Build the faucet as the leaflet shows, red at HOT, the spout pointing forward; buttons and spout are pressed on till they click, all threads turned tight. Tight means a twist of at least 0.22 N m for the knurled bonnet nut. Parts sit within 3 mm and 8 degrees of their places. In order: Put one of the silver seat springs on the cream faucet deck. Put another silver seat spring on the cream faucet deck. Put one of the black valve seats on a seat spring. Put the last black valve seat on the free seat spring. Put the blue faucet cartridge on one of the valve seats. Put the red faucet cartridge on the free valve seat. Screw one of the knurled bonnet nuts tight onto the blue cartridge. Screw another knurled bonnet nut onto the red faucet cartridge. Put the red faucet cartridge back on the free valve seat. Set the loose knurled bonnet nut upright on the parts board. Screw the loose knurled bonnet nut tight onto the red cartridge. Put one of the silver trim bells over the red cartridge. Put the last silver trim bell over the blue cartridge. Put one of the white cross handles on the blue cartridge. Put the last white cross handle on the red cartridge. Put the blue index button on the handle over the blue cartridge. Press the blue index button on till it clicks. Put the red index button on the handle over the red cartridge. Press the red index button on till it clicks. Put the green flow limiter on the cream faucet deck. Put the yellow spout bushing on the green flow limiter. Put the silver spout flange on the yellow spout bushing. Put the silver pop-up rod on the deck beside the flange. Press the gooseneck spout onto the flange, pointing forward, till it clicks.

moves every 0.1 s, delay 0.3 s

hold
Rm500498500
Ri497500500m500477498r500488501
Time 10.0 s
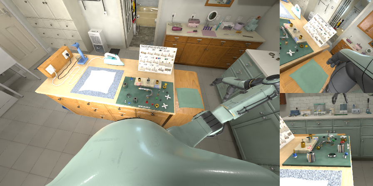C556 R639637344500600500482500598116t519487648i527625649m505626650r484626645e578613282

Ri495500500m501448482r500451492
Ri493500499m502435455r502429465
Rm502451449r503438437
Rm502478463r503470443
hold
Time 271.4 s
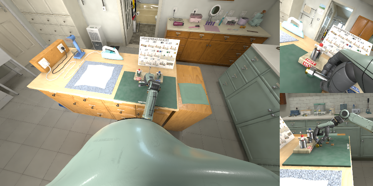C556 R513673401489595529508471595013t520540648i531572649m509572649r487549572e504659278

R500482509495498482500
R500482510495498482500
R500483510496499481500r499502499
R500484510496499481500
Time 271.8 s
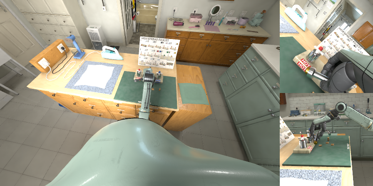C556 R515665405515596522500478598013t520540648i531572649m509572649r487550569e501655288

R500486510496499482500
R500486510497499482500
R501487510497498481500
R501488510497498481500
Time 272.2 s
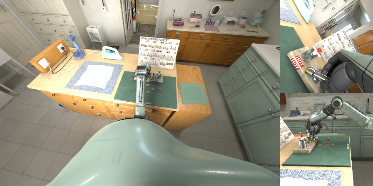C556 R516658409541590516493485599013t520540648i530572649m509572649r486552568e497651296

R500489510497499482500
R500491509497499482500
R501492509498499481500
R501495508498498481500
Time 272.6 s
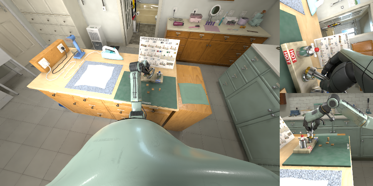C556 R518652414564575514487493599013t521540648i530572650m509572649r486552568e492648301

R501497508499498481500
R501500507499499482500
R501504505499499484500
R500506504499499487500
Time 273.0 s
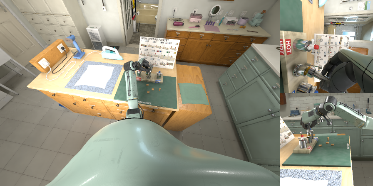C556 R519648418583555513485500599013t521540648i530573650m509572649r486552568e489646302

R500507501500499491500
R500506500500499494500
R500504499
R500502499t499521492m499491496
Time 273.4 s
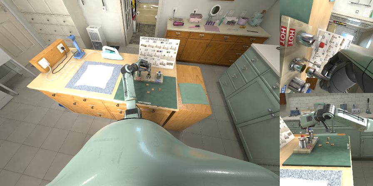C556 R520649420593535513484505599013t521540648i530573650m509572649r486552568e487647301

hold
R500500500
hold
hold
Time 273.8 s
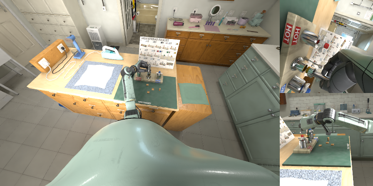C556 R520651420594531514484506598013t521540648i530573650m508572649r486552568e487648300

R500500500497500504500
R500501501495501507500
R500502501497501505500
R500504500
R500506499
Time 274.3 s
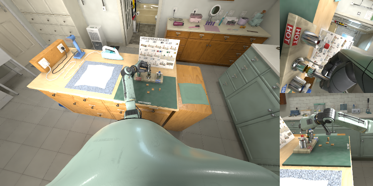C556 R520651420593535513484508598013t521540648i530573650m508572649r486552568e487646302

R500506499t498521493
hold
hold
R500499500
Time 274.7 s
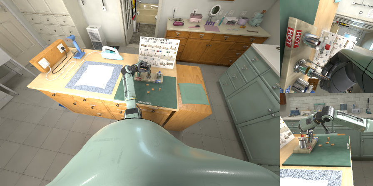C556 R520654420592538512484509598013t521540648i530573650m508572649r486552568e487647302

hold
Rt499526490i499487495m499489495r500499500
R500501500t502540481i497480492m498482491
R500503500t503545476i497477490m498479489
R500503500t503546476i496477490m499478489
